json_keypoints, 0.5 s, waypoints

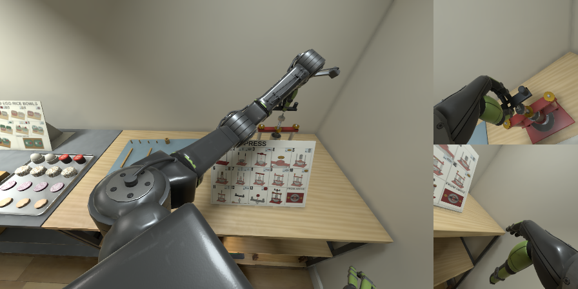R 368 -135 71, 58 0 -81, 81 -2 58, 96, tips 15 -12 123, 21 106 124, 4 106 125, -13 107 122, -28 104 102. L 679 341 333, 0 0 -100, -65 -76 0, 17, tips 16 -30 124, 24 -62 125, 7 -61 124, -10 -43 56, -22 -42 51. Base. Head 51 43. Camera 76 64 647, 46 58 -68, 78 -63 0
{"right": {"points": [297.8, -134.7, 168.8, 320.7, -134.1, 37.6, 414.9, -135.9, 105.2], "thumb": [14.9, -12.1, 123.0], "index": [21.1, 105.7, 124.2], "middle": [3.9, 106.4, 125.3], "ring": [-12.5, 106.7, 121.6], "little": [-28.1, 104.4, 102.2]}, "left": {"points": [679.0, 340.5, 452.6, 667.0, 327.0, 332.6, 690.9, 355.1, 332.7], "thumb": [16.2, -29.7, 124.5], "index": [23.8, -61.9, 125.2], "middle": [6.7, -61.3, 124.2], "ring": [-10.1, -43.0, 55.8], "little": [-21.8, -41.9, 50.5]}, "base": [0.0, 0.0, 0.000], "head": [0.895, 0.742]}

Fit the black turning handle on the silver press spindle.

{"right": {"points": [297.6, -134.2, 168.9, 320.5, -133.7, 37.6, 414.7, -135.4, 105.3], "thumb": [14.9, -12.0, 123.1], "index": [21.1, 105.6, 124.3], "ring": [-12.6, 106.7, 121.6]}, "left": {"points": [683.0, 329.9, 443.4, 675.9, 321.6, 323.4, 690.2, 338.4, 323.4], "thumb": [16.2, -46.7, 119.5], "index": [22.4, -53.3, 122.6], "middle": [6.2, -54.1, 121.1], "ring": [-10.2, -43.3, 55.6], "little": [-21.4, -41.9, 50.5]}, "head": [0.892, 0.741]}
